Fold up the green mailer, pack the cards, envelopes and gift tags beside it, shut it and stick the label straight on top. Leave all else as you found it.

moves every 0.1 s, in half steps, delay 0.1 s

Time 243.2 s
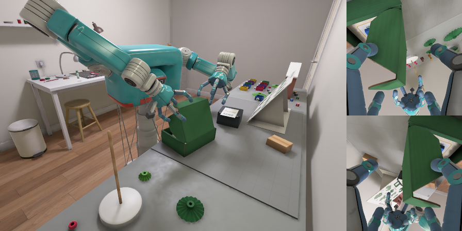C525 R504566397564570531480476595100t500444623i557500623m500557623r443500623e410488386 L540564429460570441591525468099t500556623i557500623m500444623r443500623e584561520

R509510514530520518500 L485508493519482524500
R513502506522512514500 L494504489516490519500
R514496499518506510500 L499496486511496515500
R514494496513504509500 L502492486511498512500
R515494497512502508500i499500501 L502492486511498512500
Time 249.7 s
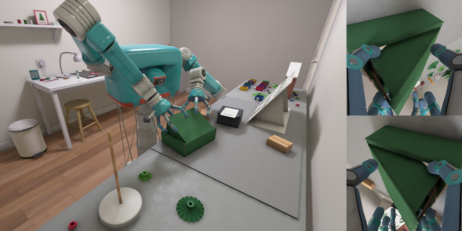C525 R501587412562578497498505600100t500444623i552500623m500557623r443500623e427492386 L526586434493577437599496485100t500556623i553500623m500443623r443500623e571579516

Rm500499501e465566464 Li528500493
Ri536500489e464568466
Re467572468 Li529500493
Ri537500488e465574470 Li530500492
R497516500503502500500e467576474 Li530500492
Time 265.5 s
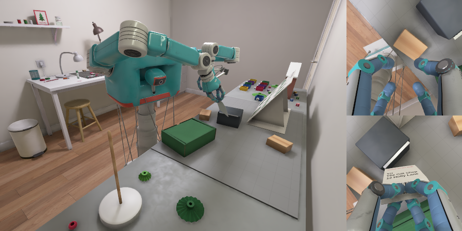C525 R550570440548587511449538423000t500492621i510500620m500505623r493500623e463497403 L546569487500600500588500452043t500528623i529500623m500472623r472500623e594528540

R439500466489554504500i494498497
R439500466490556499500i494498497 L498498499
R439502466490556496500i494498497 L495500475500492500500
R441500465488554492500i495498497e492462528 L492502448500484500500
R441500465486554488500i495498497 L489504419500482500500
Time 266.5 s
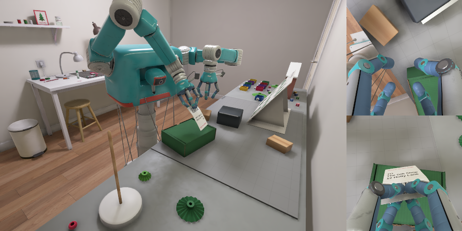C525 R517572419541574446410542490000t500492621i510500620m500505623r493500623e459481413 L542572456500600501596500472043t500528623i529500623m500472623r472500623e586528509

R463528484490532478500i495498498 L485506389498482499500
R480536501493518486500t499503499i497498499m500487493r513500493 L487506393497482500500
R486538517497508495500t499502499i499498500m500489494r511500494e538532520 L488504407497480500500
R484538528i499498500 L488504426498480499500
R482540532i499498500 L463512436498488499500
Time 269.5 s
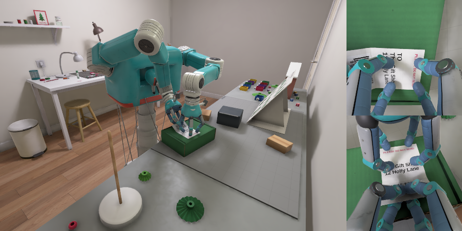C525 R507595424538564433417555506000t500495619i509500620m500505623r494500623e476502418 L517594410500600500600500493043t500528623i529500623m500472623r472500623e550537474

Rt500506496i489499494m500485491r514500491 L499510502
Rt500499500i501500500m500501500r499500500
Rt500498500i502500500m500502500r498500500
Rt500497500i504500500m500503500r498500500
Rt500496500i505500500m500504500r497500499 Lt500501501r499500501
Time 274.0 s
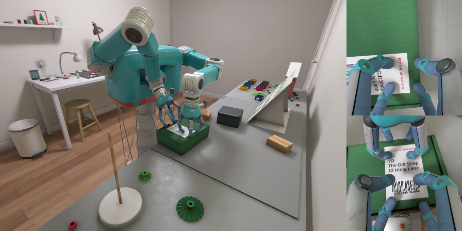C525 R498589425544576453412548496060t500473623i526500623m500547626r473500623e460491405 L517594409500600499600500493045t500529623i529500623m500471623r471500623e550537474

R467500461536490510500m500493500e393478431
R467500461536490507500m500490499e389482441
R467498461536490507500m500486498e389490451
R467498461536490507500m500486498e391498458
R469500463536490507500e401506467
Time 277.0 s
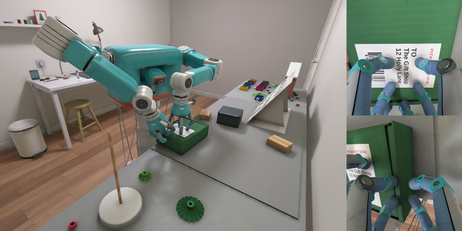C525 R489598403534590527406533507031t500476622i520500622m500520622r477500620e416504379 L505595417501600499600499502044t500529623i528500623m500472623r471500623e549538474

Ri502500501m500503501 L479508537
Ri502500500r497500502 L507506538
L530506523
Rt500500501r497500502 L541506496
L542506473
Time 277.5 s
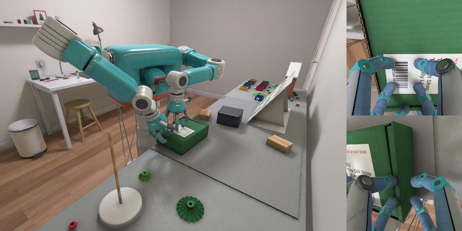C525 R489598403534590527406533507034t500476622i522500622m500523623r477500621e416504379 L504595424500600499600500502043t500527623i528500623m500471623r472500623e554539476

Rm500501500r496500502 L541506464m500500499
L540506463t500502501r497500501
L540506463t500503501
L533506471t500504502r495500502
Rt500499500 L519508484t500505502m500500501r494500502
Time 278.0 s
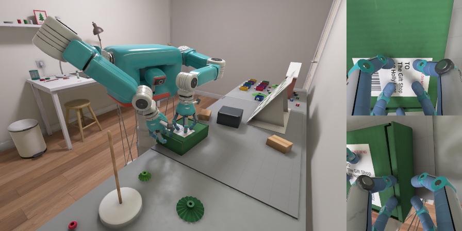C525 R489598403534590527406533507035t500475622i523500622m500524623r476500621e416504379 L514595415500600500600500502041t500526622i528500623m500471622r475500622e553538475

Li500500501
Lt500506502r493500502
Rt500500501 Lt500507502m500501500r492500502
R496506502 L504502498t500507502r492500502
R494492500m500499500r497500502 L500488500t500507502
R494474500 L499470502t500506502r494500502
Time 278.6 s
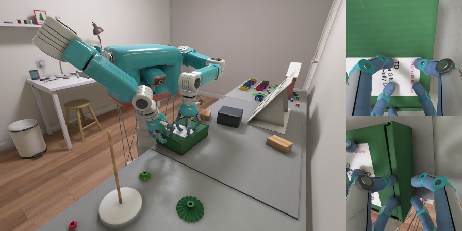C525 R489598403533590527406532507036t500474623i523500622m500524623r474500622e416503380 L515594414500600500600500502046t500531624i529500624m500471623r469500624e553537475

R496454502i502500500m500501500 L496452502t500500499r499500501
R494438500493500508500t500498500i504500501m500503501r498500501 L502448513t500505498i509500499m500491500r495500499
R489428491486500519500t500492500i510500501m500510501r492500501e506438526 L515458532t500510498i515500499m500486500r490500498
R489422482478500529500t500485500i516500501m500516501r486500501 L528462553r490500499
R486422480474500530500t500484500i517500500m500517500r485500500 L536458574t500507500i509500500m500491500
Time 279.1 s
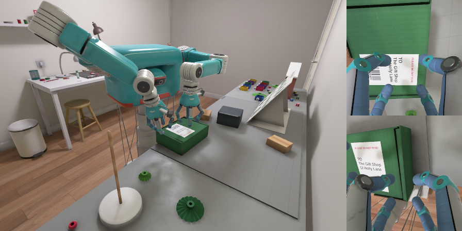C525 R487582400521596518402521505049t500468623i531500623m500531624r468500623e415491385 L518583420500600500600500502066t500541623i539500623m500461623r460500623e559531479

R483424480475500532500 L540452582r497500500
R483424480475500532500 L539450584
R489438485482500524500 L541450584
R494470495491500511500 L541450584e557486565
L535454575
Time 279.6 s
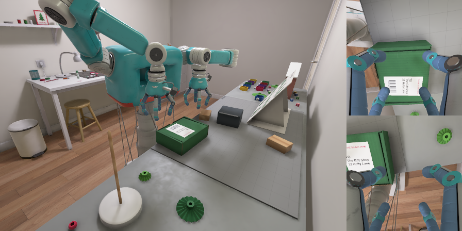C525 R483566395499600501400499503072t500457623i543500623m500543623r457500623e419480392 L529570442500600499600500502073t500543623i543500623m500457623r457500623e577526495

R497500500 L529462562
R499498502 L520474541e522474535
Re505496504 L509486521
hold
hold
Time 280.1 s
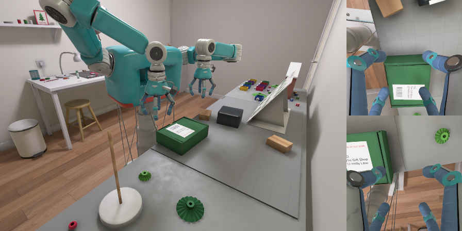C525 R483566395499600501400499503073t500457623i543500623m500543623r457500623e419479393 L534564452501600500600499502073t500543623i543500623m500457623r457500623e582521504

hold
hold
hold
hold
hold
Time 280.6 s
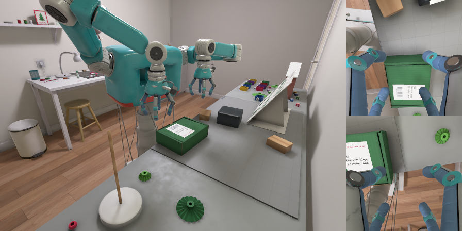C525 R483566395499600501400499503073t500457623i543500623m500543623r457500623e419479393 L534564451501600500600499502073t500543623i543500623m500457623r457500623e582521503

hold
hold
hold
hold
hold
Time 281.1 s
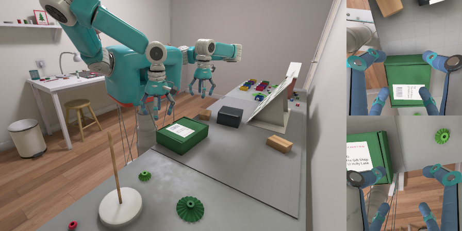C525 R483566395499600501400499503073t500457623i543500623m500543623r457500623e419479393 L534564451501600500600499502073t500543623i543500623m500457623r457500623e582521503

done
